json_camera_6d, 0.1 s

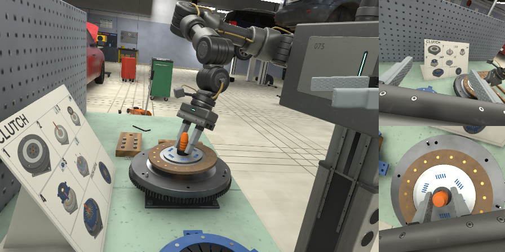R -16 59 734, -40 92 0, -67 -29 69, 35. L 182 -46 333, -97 -3 24, 24 -27 93, 110. Base. Camera 406, 12 -95 -29
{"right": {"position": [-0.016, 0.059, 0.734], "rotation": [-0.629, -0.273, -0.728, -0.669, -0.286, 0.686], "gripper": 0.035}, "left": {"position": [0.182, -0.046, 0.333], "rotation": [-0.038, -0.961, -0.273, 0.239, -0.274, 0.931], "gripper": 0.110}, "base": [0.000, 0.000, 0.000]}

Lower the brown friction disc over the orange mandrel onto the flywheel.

{"right": {"position": [-0.013, 0.058, 0.730], "rotation": [-0.629, -0.276, -0.727, -0.672, -0.277, 0.686], "gripper": 0.001}, "left": {"position": [0.182, -0.047, 0.333], "rotation": [-0.037, -0.961, -0.273, 0.239, -0.274, 0.932], "gripper": 0.110}, "base": [0.000, 0.000, 0.000]}
